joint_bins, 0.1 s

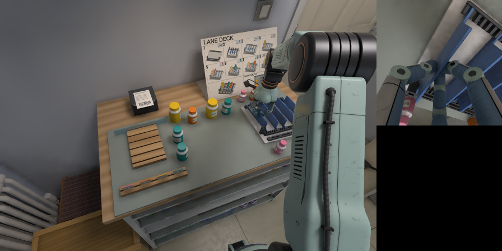R joints 30 41 77 4 58 60, 490 -299 925, -5 1 -100, -3 -100 0, 1, tips 0 -11 146, 6 4 146, -6 4 146. Torso joints 272. Base. Head -19 50. Camera 46 185 1518, 61 -21 -76, -32 -95 0

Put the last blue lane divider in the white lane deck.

128 127 132 129 123 127 0 128 128 128 128 128 128 128 128 128 128 128 128 128 128 128
